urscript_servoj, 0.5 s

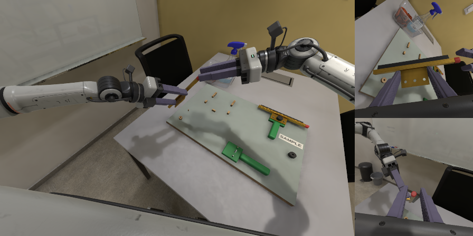R joints 79 41 -74 82 -43 53 -64, 558 -14 283, 8 93 -36, 100 -8 2, 32. L joints 78 57 -93 113 -110 19 77, 544 71 174, 52 -71 -47, -5 -58 82, 69. Torso joints 310. Base. Camera 146 12 524, 63 10 -77, 16 -99 0
servoj([1.3814, 0.7080, -1.3002, 1.4262, -0.7446, 0.9237, -1.1143]) # right
rq_move(191) # right
servoj([1.3652, 0.9987, -1.6151, 1.9744, -1.9125, 0.3387, 1.3484]) # left
rq_move(118) # left
set_torso([0.310])
set_base([0.000, 0.000, 0.0000])

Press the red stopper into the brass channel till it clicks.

servoj([1.4071, 0.9305, -1.3535, 1.6644, -0.8335, 0.8869, -0.9629]) # right
rq_move(182) # right
servoj([1.4897, 0.9669, -1.6348, 1.9322, -1.8033, 0.5220, 1.1783]) # left
rq_move(138) # left
